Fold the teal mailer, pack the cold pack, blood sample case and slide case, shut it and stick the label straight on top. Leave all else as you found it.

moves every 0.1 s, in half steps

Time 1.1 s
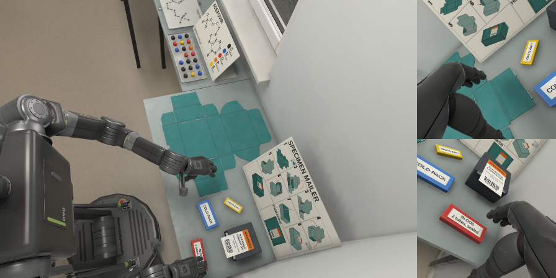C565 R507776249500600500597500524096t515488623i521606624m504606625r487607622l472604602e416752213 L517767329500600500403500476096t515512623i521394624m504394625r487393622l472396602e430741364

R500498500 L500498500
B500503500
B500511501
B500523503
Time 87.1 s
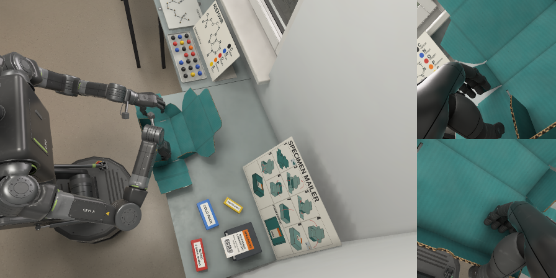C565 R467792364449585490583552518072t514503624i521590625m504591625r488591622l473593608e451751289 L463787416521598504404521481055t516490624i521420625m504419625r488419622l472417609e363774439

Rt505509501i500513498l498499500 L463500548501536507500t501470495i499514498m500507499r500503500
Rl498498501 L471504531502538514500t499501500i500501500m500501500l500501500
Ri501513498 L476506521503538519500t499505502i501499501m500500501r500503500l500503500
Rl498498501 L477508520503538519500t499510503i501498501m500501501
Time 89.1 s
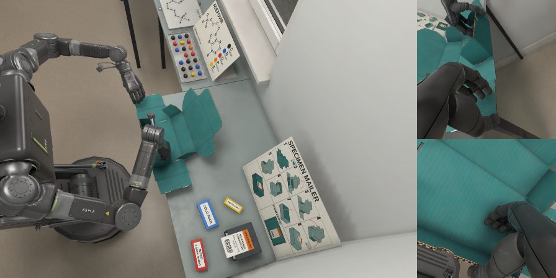C565 R467792364449585490583552519072t516503624i521590626m504591625r488591622l474585610e452751288 L436795436510598485450518585032t515477625i521430625m504429625r488429622l472427609e346748468

Ri502516497 L499514508470496484500
Rl498498500 L499514508471494482500
L499514508471494482500
L499514508470494481500
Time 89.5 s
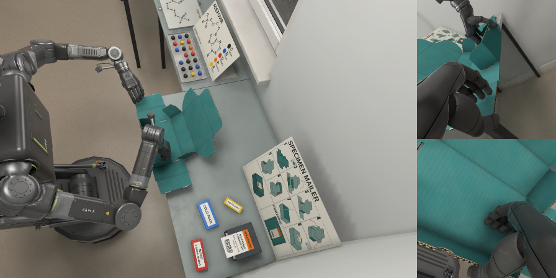C565 R467792364449585490583552519072t516503624i521590626m504591625r488591622l474582610e452751289 L436797437524590464452543576032t515477625i521430625m504429625r488429622l472427609e341753464

Rt504507501i502516497l498499501 L501514510470494481500
L499514508470496481500
Rt503507501l499498501 L499516508471496482500
Ri502517497l499498500 L505514503473496484500
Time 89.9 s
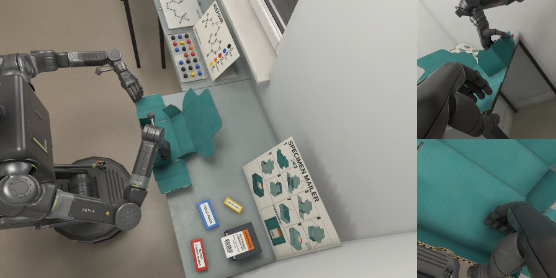C565 R467792364449585490583552519073t516502624i521590625m504591625r488591622l474582610e452751289 L436799439537577448457564564032t515477625i521430625m504429625r488429622l472427609e341761457

L532512485481496490500
Rl499500500 L557502469
Ri502517497 L553466470
L531428481e501480520
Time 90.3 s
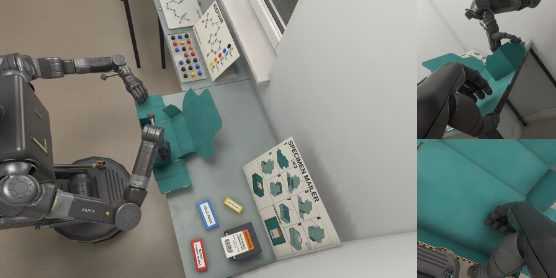C565 R467792364448585490583552518073t516503624i521590625m504591625r488591622l475581610e452751289 L443799434541570442459571557032t515477625i521430625m504429625r488429622l472427609e347766453

Rt503507501 L518402481507502505500e489464536
Rl498500500 L519402473511504506500e499460541
Rt502507501l499501500 L530408461514508509500
L536414453515510511500
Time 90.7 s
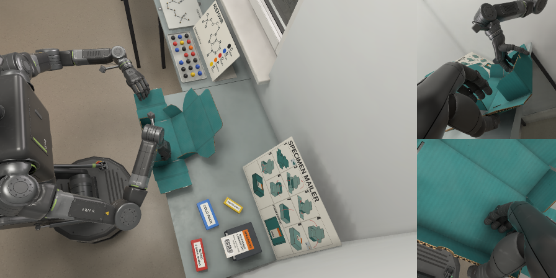C565 R467792364449585490583552518073t516503625i521591625m504591625r488591622l475582610e451751289 L447780430537575446458566563034t515478625i521430625m504429625r488429622l472427609e347758460

Ri501517497 L544422441518512511500t500498499
Rt502506500l499500499 L544432432519514510500
Rl499501499 L548446424520520511500t500497499
Rt501506500 L552458420525526513500
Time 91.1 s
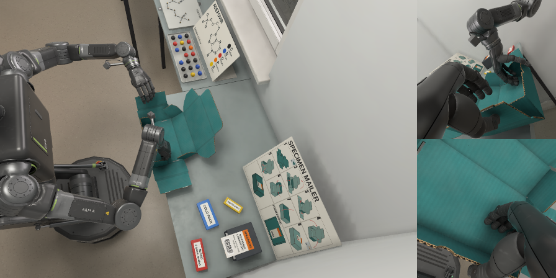C565 R467792364449585490583552518071t516504625i521591625m504591625r488591622l475582610e451751289 L454767417526584453461554574033t515478624i521430625m504429625r488429622l472427609e361753464

L554470413526530512500
Rt501504500l499500500 L551480416525528510500
Rt501503500l499499501 L534490441517518507500t499497500
Rl498498501 L517490474511506504500
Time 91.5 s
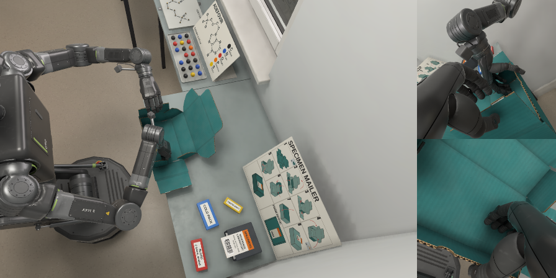C565 R467792364449585491583552518071t516504624i521591626m504591625r488591622l475583609e451751289 L463763403511592464472538588032t515477624i521430625m504429625r488429622l472427609e383749460

Rt501503501 L508472501517496504500
L511454512528494510500
Rl499499500 L535478522531498518500t500499500
Ri502518496 L562522531529504525500
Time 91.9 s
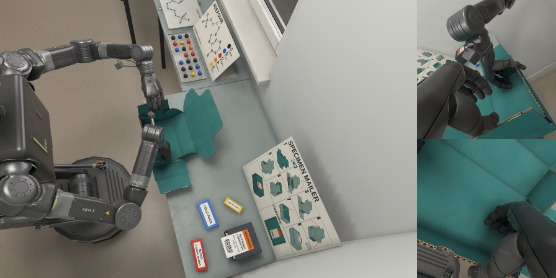C565 R467792364449585490583552518073t515503624i521591626m504591625r488591622l474582610e452751289 L465758405506598479468522592031t515475624i521430625m504429625r488429622l472427609e390742461

Rl500499500 L578554538528506529500t500501500
L578554538526506527500t500502500
L552536526519504518500
Rl499499500
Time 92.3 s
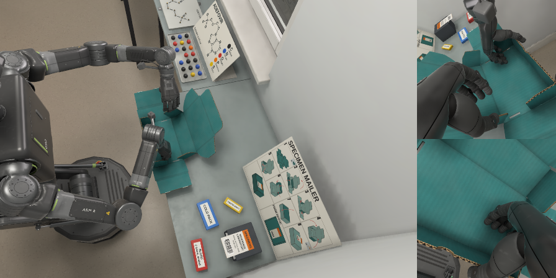C565 R468792364448585490583552518073t515502624i521590625m504591625r488591622l475581610e452751289 L478767412487599495470501595032t514476624i521430625m504429625r488429622l472427609e406736452

hold
L500500500502500499500
hold
L509524495
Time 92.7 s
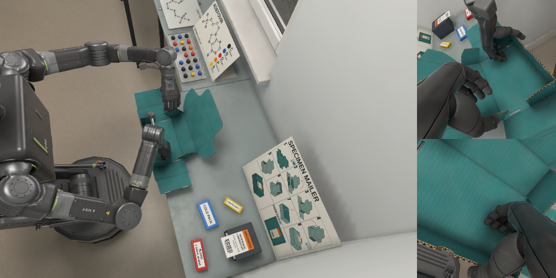C565 R467792364448585490583552518073t515502625i521590625m504591625r488591622l475580610e452751289 L478767413487599496470500595032t514477624i521430625m504429625r488429622l472427609e407735452

Rt500506500i501519496 L519564491500496500500
L522588492500496500500
Rl499499500 L514578495
L506562498e495518491
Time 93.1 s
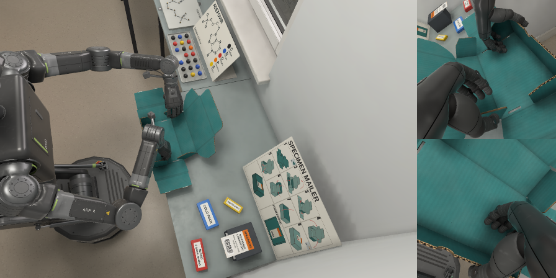C565 R467792364448585490583552518072t515503624i521591625m504591625r488591622l475580610e452751289 L481781412487599496468500595032t514477624i521430625m504429625r488429622l472427609e408740448

L502556499e495516494
Rt501504501i501519497 L500546500e496512495
hold
L503506500
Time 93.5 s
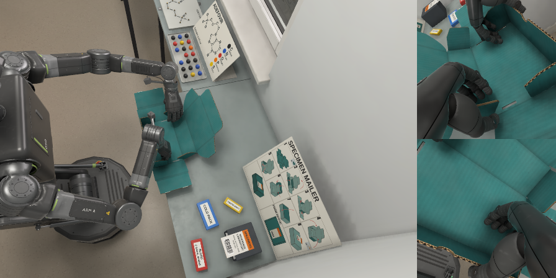C565 R467792364449585490583552518072t515503624i521590626m504591625r488591622l475579610e452751289 L481789412488599496468500595032t514477624i521430625m504429625r488429622l472427609e407742447

hold
Rl499499501 L502500499t501496500i500504500m500505500r500506500l500505500
Ri502519495
Lt500496500i500504500m500505500r500506500l500505500
Ri502520495l499499500 Lt500496500i500504500m500505500r500506500l500505500
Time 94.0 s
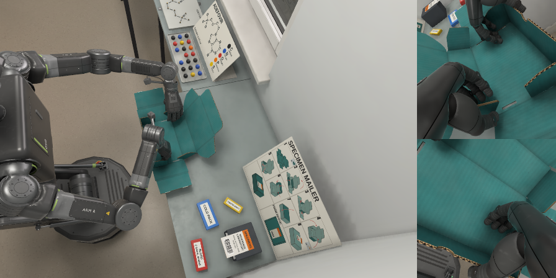C565 R467792364449585490583552518073t515502625i521591625m504591625r488591622l475579611e452751289 L481789412488599496468500595024t515473624i521434625m504434625r488435622l472431609e407742447

Rl499500500 Li500504500m500505500r500506500l500506500
Lt500497500i500504500m500505500r500506500l501506500
Rl499501500 Lt500496500i500504500m500505500r500506500l501506500
Rl499501499 Li500504500m500505500r500506500l500506500
